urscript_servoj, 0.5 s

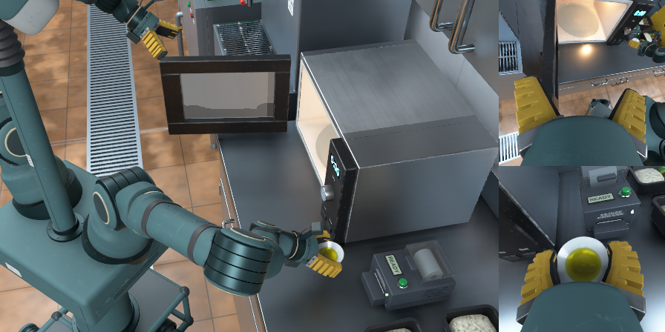R joints 111 48 56 140 -2 -60 126, 325 -549 85, 61 -62 -50, -71 -70 0, 65. L joints -12 10 -4 117 41 40 94, 497 48 369, 27 -72 -64, -90 -42 10, 87. Torso joints 109. Camera -457 -831 1166, 60 39 -70, 55 -84 0
servoj([1.9428, 0.8426, 0.9841, 2.4373, -0.0432, -1.0542, 2.1958]) # right
rq_move(65) # right
servoj([-0.2100, 0.1686, -0.0696, 2.0429, 0.7172, 0.6953, 1.6412]) # left
rq_move(1) # left
set_torso([0.109])

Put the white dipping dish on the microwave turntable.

servoj([1.6565, 0.9815, 0.9843, 2.5022, 0.2051, -1.4987, 2.1744]) # right
rq_move(94) # right
